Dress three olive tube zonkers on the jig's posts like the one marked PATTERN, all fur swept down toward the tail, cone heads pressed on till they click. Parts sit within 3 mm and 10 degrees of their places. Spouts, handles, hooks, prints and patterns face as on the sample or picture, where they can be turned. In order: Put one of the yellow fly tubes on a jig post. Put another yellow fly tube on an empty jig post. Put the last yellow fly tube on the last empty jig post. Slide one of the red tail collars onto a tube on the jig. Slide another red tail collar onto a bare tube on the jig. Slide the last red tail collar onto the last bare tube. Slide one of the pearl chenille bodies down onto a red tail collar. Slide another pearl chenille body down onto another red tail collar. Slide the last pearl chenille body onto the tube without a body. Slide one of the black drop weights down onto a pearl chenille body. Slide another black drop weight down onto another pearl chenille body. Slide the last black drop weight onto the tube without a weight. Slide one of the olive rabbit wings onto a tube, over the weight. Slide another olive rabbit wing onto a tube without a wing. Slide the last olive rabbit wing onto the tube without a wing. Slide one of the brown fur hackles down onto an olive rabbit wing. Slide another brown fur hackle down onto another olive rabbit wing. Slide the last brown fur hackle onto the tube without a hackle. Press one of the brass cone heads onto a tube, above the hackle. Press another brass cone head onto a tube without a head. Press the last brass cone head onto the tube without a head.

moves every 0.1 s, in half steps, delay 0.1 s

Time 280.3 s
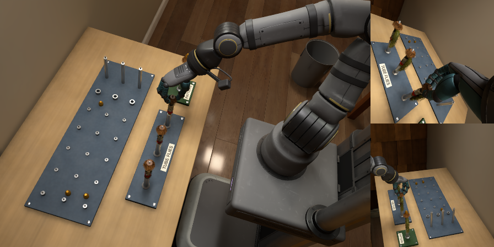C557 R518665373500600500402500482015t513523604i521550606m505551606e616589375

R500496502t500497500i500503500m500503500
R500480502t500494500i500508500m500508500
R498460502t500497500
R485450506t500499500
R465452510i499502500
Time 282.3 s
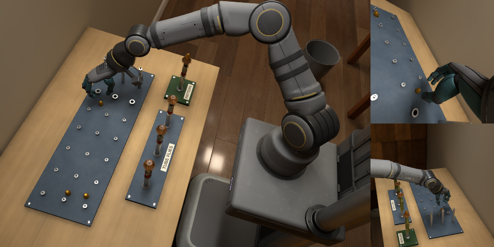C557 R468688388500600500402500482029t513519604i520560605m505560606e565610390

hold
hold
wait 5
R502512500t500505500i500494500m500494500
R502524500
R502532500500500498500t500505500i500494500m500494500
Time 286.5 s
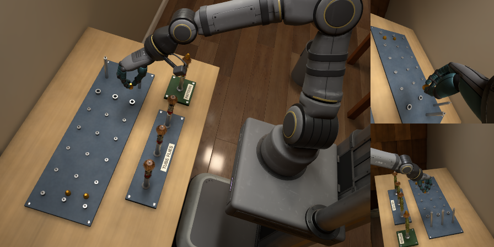C557 R493663381494600501402494482003t513532604i520548606m505547605e594590380

R619448466
R609462470502500502500
R592480476500500502500
R563494485
R533500492
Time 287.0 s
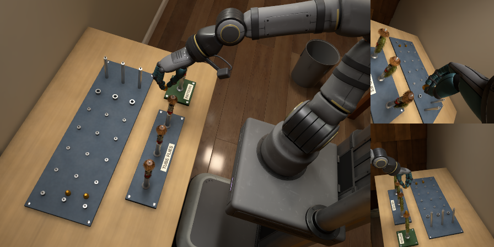C557 R515654374492600503402492482003t513532604i520548606m505547605e619588372

hold
hold
hold
R500508502
R500516502
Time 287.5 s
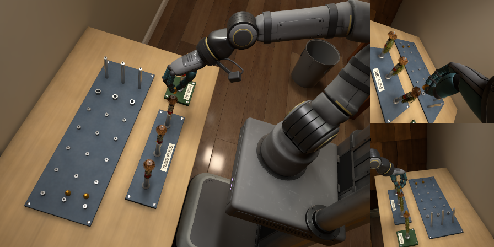C557 R519654373491600502402492482003t513532604i520548606m505547605e624590371

R502522502
R500520502
R500516502
R498514502
R498512502
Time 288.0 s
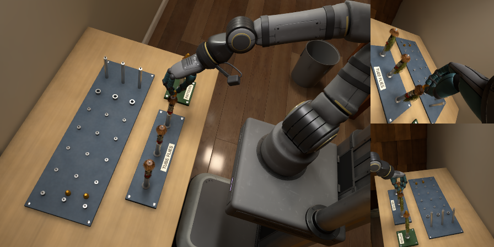C557 R520657373491600502402492482003t513532604i520548606m505547605e623590372

R498512500
hold
R500506500
hold
hold
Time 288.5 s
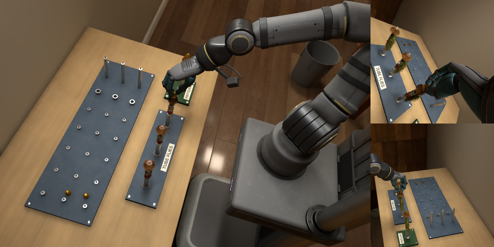C557 R520659373491600502402492482003t513532604i520548606m505546605e623590372

Rt500504499i500496499m500497499
R498504500t501509498i499494498m499495498
R500510500t502514495i498491497m499493496
R500514498
R502522498t502510496i498492497m500496498
R502526500t501504499i499494498m501499500
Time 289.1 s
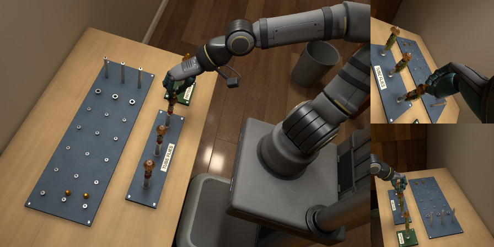C557 R520659373491600502402491482000t512534604i520548606m505544604e623590372

R502526500i499495498m501500500
Rt501506498
R498510500
R498506500
R498504500
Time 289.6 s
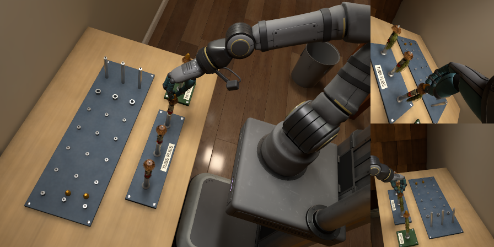C557 R520661373490600502402491482001t512533604i521549606m505544603e623590373

hold
R500506500
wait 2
R498506500
R494506501
hold
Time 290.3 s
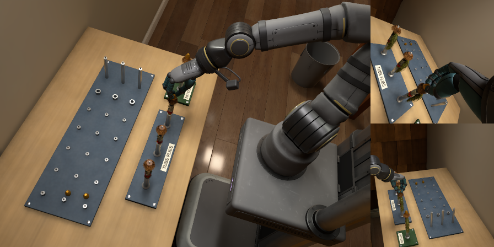C557 R520661373491600502402491482001t513534604i521549606m505544604e623590372

hold
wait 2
Rt500503500i499497500
R500504502t501500500i500499500
R500502502t500499500i500501500m500501500
R498500502t500498500i500502500m500502500
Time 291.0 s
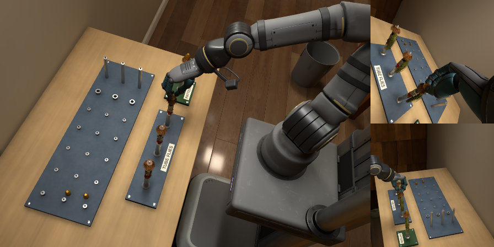C557 R519661373491600502402491482001t513533604i521550606m505544604e622590373

R498498500t500498500m500503500
R498492500t500497499i500502499m500504500
R496480498t500497500i500503499m500504500
R491468495500502500500i500502499m500504500
R469470473500506500500t500497501i499500500m500503501
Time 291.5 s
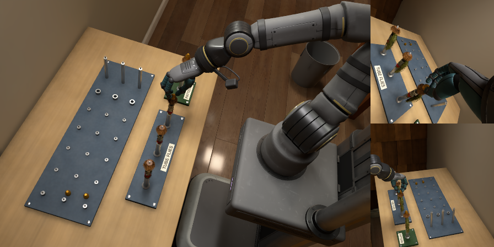C557 R519660373491600502402492482008t512530604i521553605m505548604e622590372

R442480450498512498500m500503501
R417498427498518498500t500498500m500502501
R404510414498524498500i500499500
R399522407498528498500
R397528405498532496500
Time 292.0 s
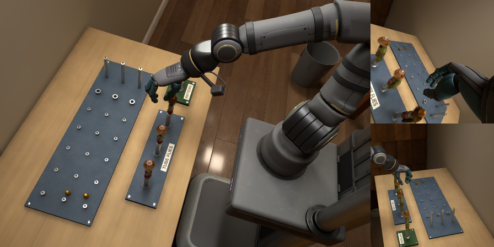C557 R509656364493600502401493491013t512527604i520553605m505552605e611584364

R397536405498534496500
R397538407498534496500e381508373
R399540409498534498500e388526362
R399540411498534500500
R399542411498536500500
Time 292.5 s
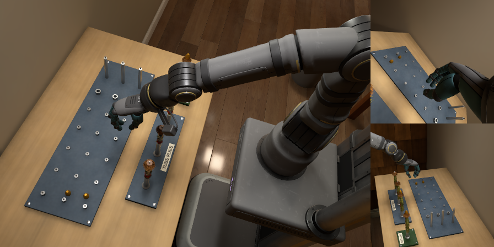C557 R489663345497600502401497513013t512527604i520553605m505552605e587582341

R402550412498534498500
R404560412498534498500
R406566416498532498500
R413576421496530498500
R422584430496526498500
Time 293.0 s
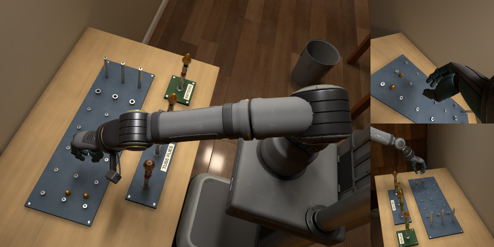C557 R469673327499600502407498536013t512527604i520553605m505552605e568597316

R442584448498520498500
R462574468498514500500
R482550484498508500500
hold
R498508500500502500500
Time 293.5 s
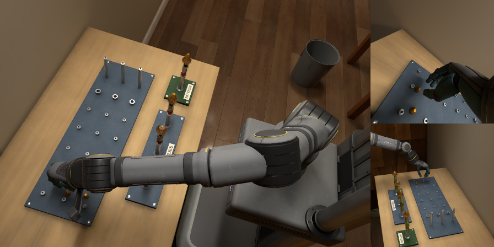C557 R458688317500600500413500549013t512527604i520553605m505552605e557615308

hold
hold
hold
R500510502
R500524502
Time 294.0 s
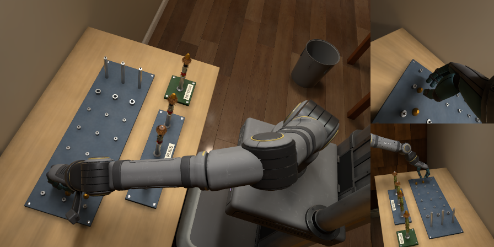C557 R458689316500600500413500550013t512527604i520553605m505552605e556616307

R500532502
R498532502
R500528502
R500524502
R500516502
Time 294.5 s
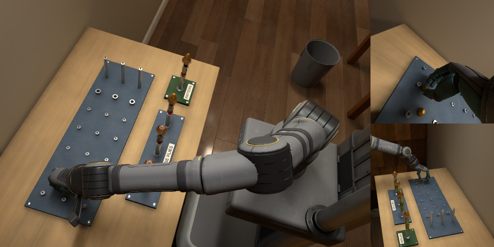C557 R458695316500600500413500550013t512527604i520553605m505552605e555619307

hold
hold
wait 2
Rt500504500i500495500m500496500
hold
Ri500495500m500496500
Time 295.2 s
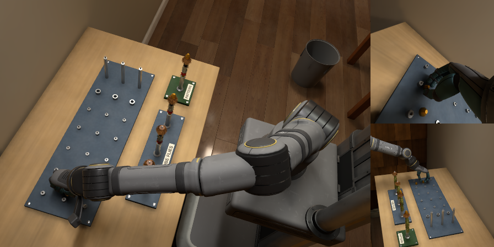C557 R458697317500600500413500550012t512527604i520552605m505552605e555620307

Rt500504500i500494500m500495500
Ri500494500
Rt500499500i499498500
Rt501503499i499499499m500499499
hold
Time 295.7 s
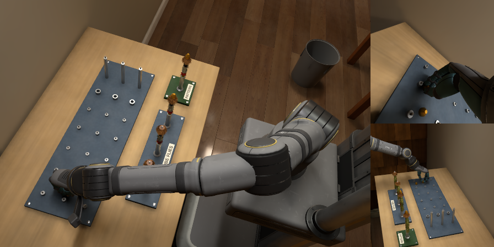C557 R458697317500600500413500550003t512530605i521545606m505546606e555620307

hold
hold
R502488504500498502500
R504464504500496502500
R515432510500490502500
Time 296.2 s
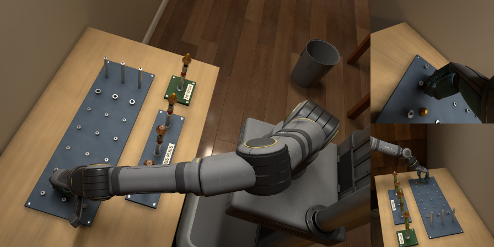C557 R458697317500600500413500549003t513530604i520546606m506547605e555620307

R535404522500482502500
R558390536500472504500
R578390546502466504500
R593398554502462504500
R601408559504460504500
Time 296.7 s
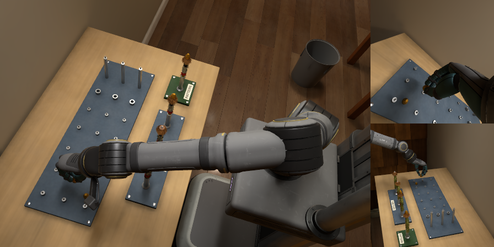C557 R465680321497600500407497538003t513530604i520546606m506547605e564603311

R608416564504458504500
R612422566504456504500
R608432564502460504500
R599450557502464500500e596458694
R588464552500470500500e583488702
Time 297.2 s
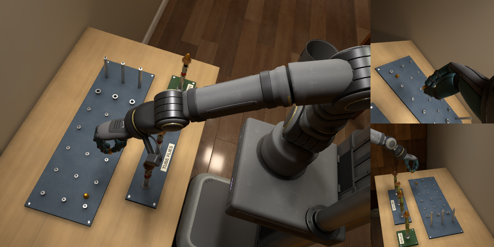C557 R486662333493600502401493510003t513531604i520546606m506547605e586583333

R587468555502472500500
R595460562502472504500
R602462563505472506500
R591478556502476504500
R567492543502484502500
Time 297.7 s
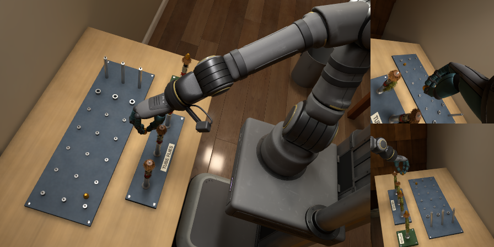C557 R504655344491600501401492489003t513531604i520546606m506547605e605585371

R539502524
hold
Rt499503499
hold
hold
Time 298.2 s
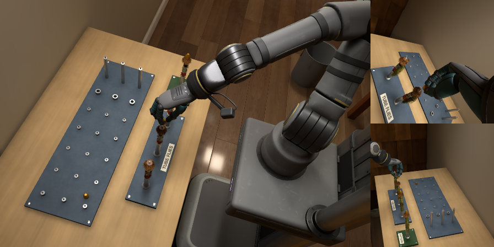C557 R513654349490600502402491482003t512531604i520546606m506547605e615592381

hold
hold
R496500502
hold
hold
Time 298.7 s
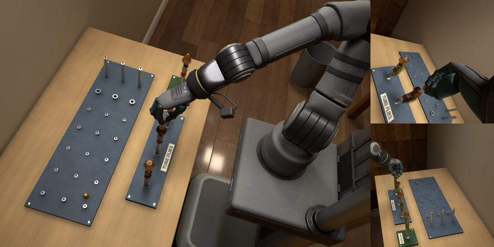C557 R513654349491600502402491482003t512531604i520546606m506548605e615592381

R498500502
hold
Rt501502500m500497499
hold
R498502500
R498510500
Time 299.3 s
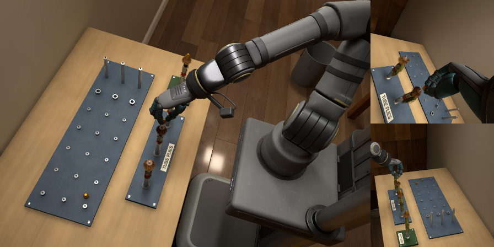C557 R513654349491600502402491482003t512530605i520546606m506547606e615592381

R498516500
R498520500
R498518502
R498516502
R500512502
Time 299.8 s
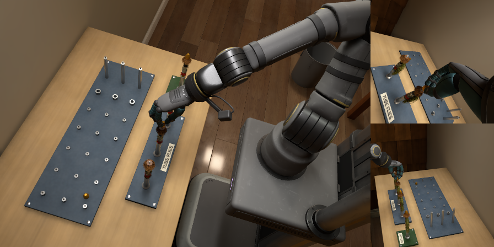C557 R513657349491600502402491482003t512530605i520546606m506547606e614591379

R500512500
R500510500
hold
hold
R498506502
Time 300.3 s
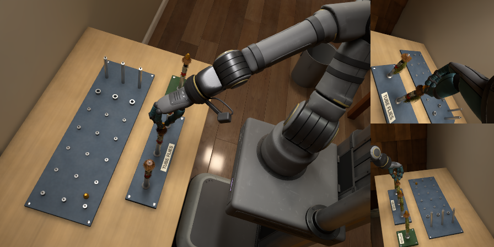C557 R513659349490600502402491482003t512530605i520546605m506547605e613590379

hold
hold
hold
Rt502507497i499498499m499496498
R500510500t502512495i499495498m499494496
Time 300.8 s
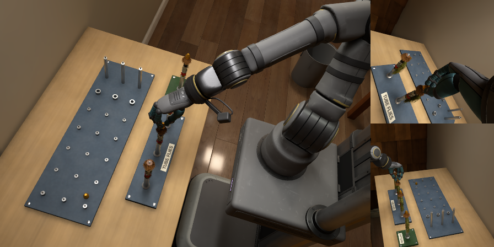C557 R513659349490600502402491482003t512530605i520546605m506547605e613590379

R502516500t502515494i499494498m499493496
R502522500t502513495
R502528502i498493498m500492496
R502526502t502510497i497492497m500491496
Rm500492496
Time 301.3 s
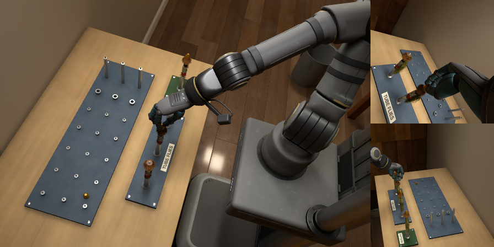C557 R513660349489599502402490482000t512535602i521547606m505548606e613589378

R500516502
R498508502
R500506502
hold
hold
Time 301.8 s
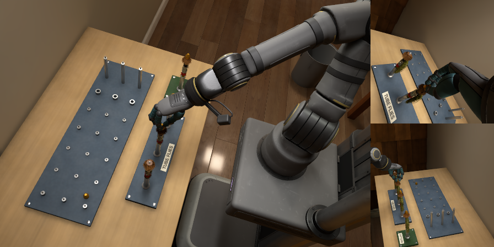C557 R513661349490599502402490482001t511534603i520547606m505548606e613589378

hold
R498506498t502508497i499494498m500494497
R498504498t501503499i500498499m500498499
R498502498t500499500i500501500m500501500
R500500500t500498500i499501500m500501500
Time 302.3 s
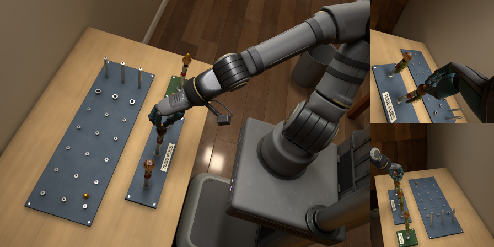C557 R513661349490600502402491482002t511534603i521547606m506549606e613589378

R500498500t500498500i499502500m500502500
R500494500t500497500i499502500m500503500
R498480498t500496500i500504500m500504500
R491468495
R467470478t501498501i500503500m500501500
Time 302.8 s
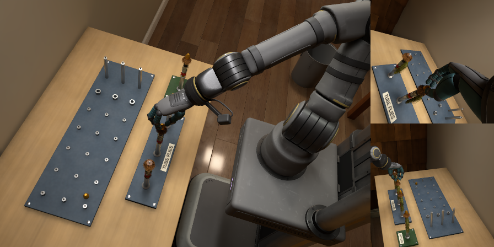C557 R513659348491600502402491482010t511530603i520551606m506553606e613590378

R441484458500498498500t501498501
R416508437500498496500t501498501m500499499
R405526428499498494500t501498501
R412532433500500496500i500499500e392466397
R423530444
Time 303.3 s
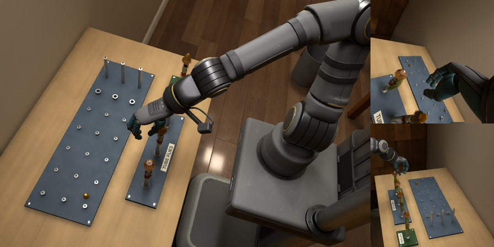C557 R501659339494600501402494481014t512526604i520553606m506553605e600585371

R434524453500502500500
R437526457e422508472
R430536450498500498500e405524497
R421552442500500496500
R416568435499500494500
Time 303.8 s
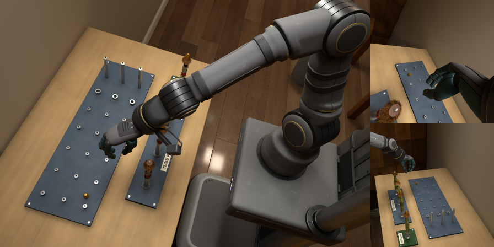C557 R487665329495600500402495482014t512526605i520552606m506553605e583584360

R414582433501500494500
R420594437
R431600445500500496500
R451594461
R471578477500500498500
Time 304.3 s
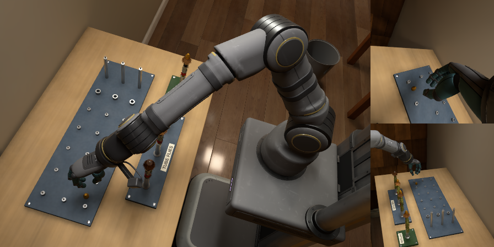C557 R471681316499600500402499482014t512526605i520552606m506553605e559595358

R487550489
hold
R498508500
hold
hold
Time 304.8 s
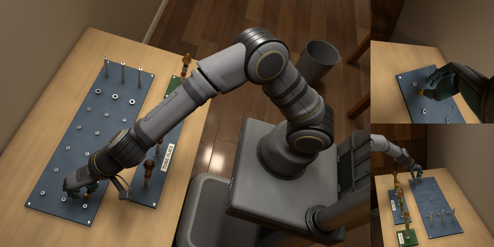C557 R469690314500600501402500482014t512526605i520552606m506553605e552601354

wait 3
R502498502
hold
hold
R500498500
hold
hold
R500500502
R503512506
R503524508498500500500
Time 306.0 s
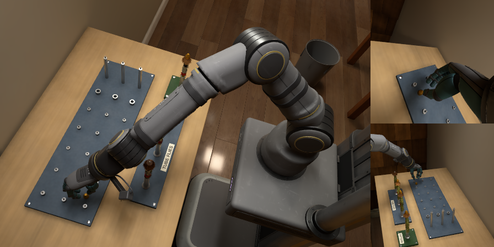C557 R469689314500600501402500482014t512526605i520552606m506553605e552601354

R503532508
R503532508
R503528506
R502524504
R500516502
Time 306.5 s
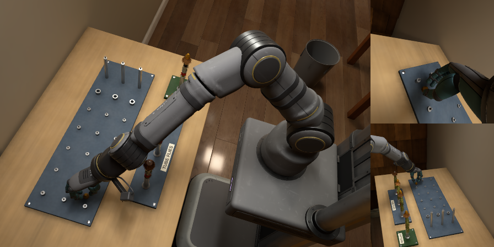C557 R469695315500600500402500482014t512526605i520552606m506553605e551602353

hold
hold
R500500502
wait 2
Rt500506500i500493499m500496500
hold
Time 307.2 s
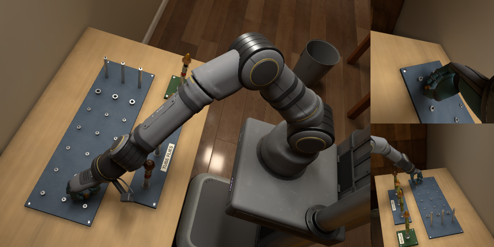C557 R469697315500600500402500482013t512526605i520552606m506553605e550603352

R498500504t500506500i500494500m500495501
Rt500506500i500495500m500495500
Rt501502500i500499500m500499500
R500500502t501505498i499499499m500499498
hold
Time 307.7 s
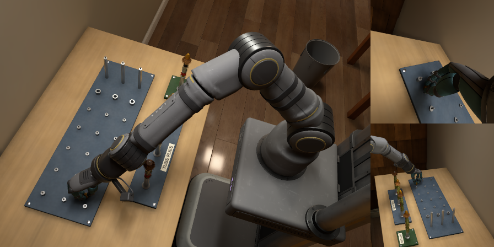C557 R469697315500600500402500482004t512531606i520545606m506549606e550603352

hold
Rt500503499
hold
hold
hold
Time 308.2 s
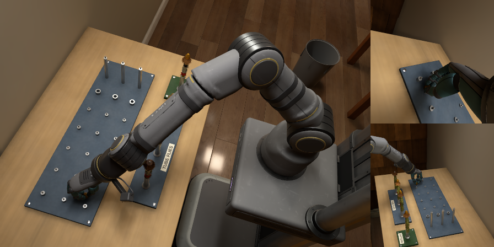C557 R469697315500600500402500482004t512531605i520546605m506549605e550603352

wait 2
R502488500
R502470500
R510440503
R523410505500500502500e547458527
R538390512500500504500
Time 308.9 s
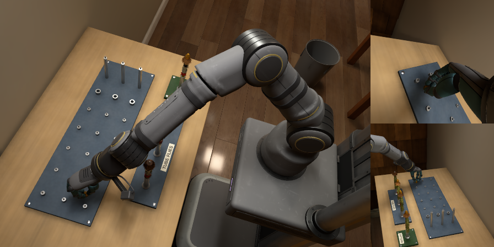C557 R470692315500600500402500482004t512531605i520546605m506549605e552602353

R554382516501500506500
R568384518501498506500
R581390521501498506500
R579410521
R564436517502500504500
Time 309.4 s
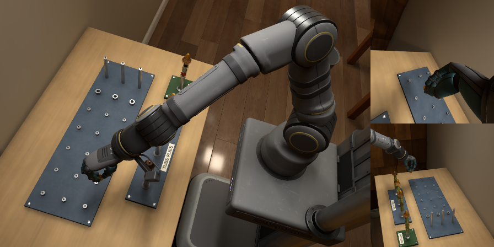C557 R481669318495600500402495482004t512531605i520546605m506549605e569589357

R548458513
R537468510
R533472510
R536472512500500500500e562484445
R536478512502500500500e568488410
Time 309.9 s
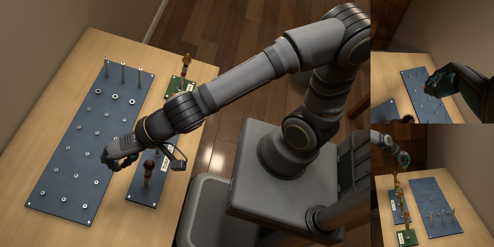C557 R491660321494600501402494482004t512531605i520546605m506549605e585582353

R542478513502500502500e578494389
R548472513e581504398
R552462514498500504500
R556464514498500504500
R554480514498500504500
